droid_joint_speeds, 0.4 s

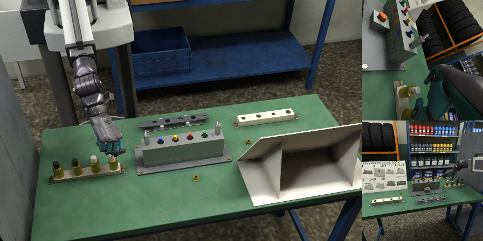R joints -4 77 15 12 -37 -46, 650 65 90, 19 -24 -95, 80 60 1, 19, tips 17 21 105, 17 75 105, 6 37 87, -9 32 79, -18 32 70. Torso joints 715. Base. Camera 1531 130 1014, -72 14 -68, 21 98 -1

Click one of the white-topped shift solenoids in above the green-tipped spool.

[0.00, -0.01, 0.002, 0.00, 0.02, 0.02, 0.80, 0.000, 0.004, -0.002, 0.000, -0.004, 0.000, 0.000, 0.000, 0.000, 0.000, 0.000, 0.000, 0.000, 0.000, 0.000, 0.000, 0.000, 0.000, 0.000]
